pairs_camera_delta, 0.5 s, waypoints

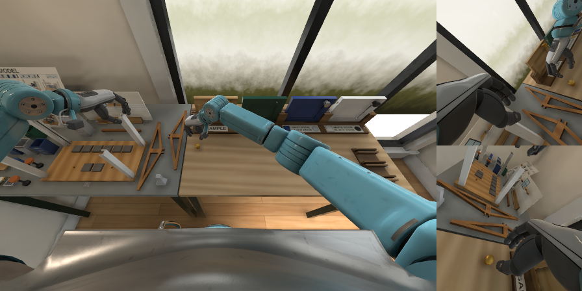R -102 -46 666, 1 56 83, -87 -41 28, 38, tips 15 20 124, 24 73 126, 6 74 125. L -340 -105 514, 7 39 92, -37 87 -33, 25, tips 15 -27 125, 24 -66 126, 6 -66 125. Base. Head 0 56. Camera 630, 0 -56 -83

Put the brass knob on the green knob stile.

R: position x=-4 y=+37 z=+55 rotation rx=+0.0 ry=-0.5 rz=+0.4 grip=+1 thumb thumb_x=+0 thumb_y=+0 thumb_z=+0 index index_x=+0 index_y=+0 index_z=+0 middle middle_x=+0 middle_y=+0 middle_z=+0 | L: position x=+0 y=+0 z=+0 grip=+1 thumb thumb_x=+0 thumb_y=+0 thumb_z=+0 index index_x=+0 index_y=+0 index_z=+0 middle middle_x=+0 middle_y=+0 middle_z=+0 | base forward=+0 left=+0 turn_left=+0.0
